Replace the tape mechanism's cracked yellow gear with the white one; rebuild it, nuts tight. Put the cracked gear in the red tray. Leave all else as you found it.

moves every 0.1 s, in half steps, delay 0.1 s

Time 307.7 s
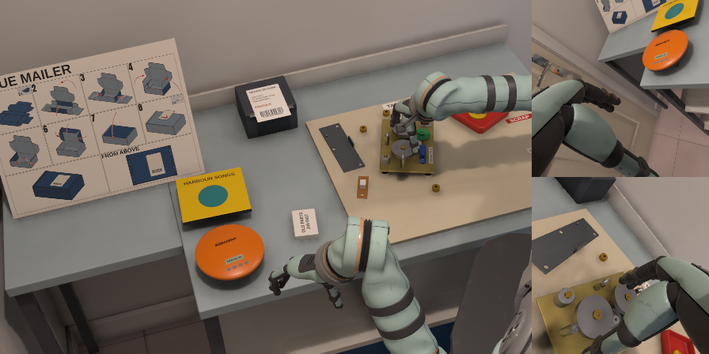C546 R553786553499600500467500594081t513491604i517585606m503589605e636746533 L499758434500600500592500460080t513510603i518411604m503411605e549770388

R487496504504478501500t500513500m500488500
R483496506504472501500t500513500i501493499m500488500
R480496511505468503500t500514500i501491499m500488500
R479496511504466505500t500514500i500490500m500488500
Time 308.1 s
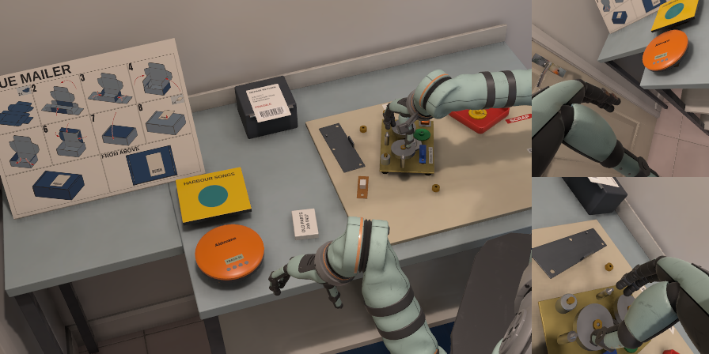C546 R550786554499600502453498588053t513508604i517575606m504574605e636743535 L499758434500600500592500460080t513510603i518411604m503411605e549770388

R478496510504466505500t500511500i500488500m500488500
R478496510504466505500t500509500i500488500m500488500
R476496510504464505500t500502500i500488500m500490500
R476496510503464503500t500503500i500494500m500495500
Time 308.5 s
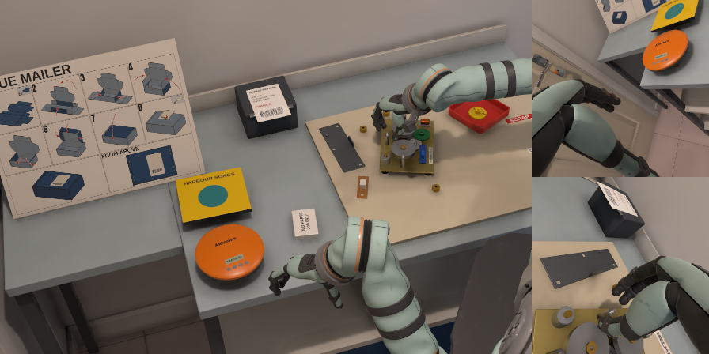C546 R544786557495600504432494573025t513523605i518561605m504559605e637738539 L499758434500600500592500460080t513510603i518411604m503411605e549770387

R478496510503466503500t499500500m500499500e494468519
R479496511504466505500t500504499i500498499m500499499
R478498510502464506500t500502500i500498500m500499500
R480500509502464506500t500503499i500497499
